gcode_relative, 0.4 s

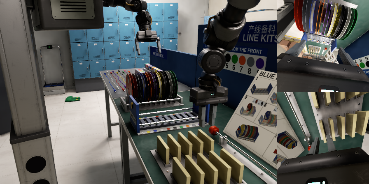R 407 -342 108, 0 0 -100, -97 24 0, 25. L 523 216 292, -12 -48 -87, 97 -24 0, 110. Base. Camera -99 -819 413, 45 85 -28, 88 -47 -3

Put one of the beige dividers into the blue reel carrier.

T1 G91 G1 X-0.5 Y-0.3 Z-14.1
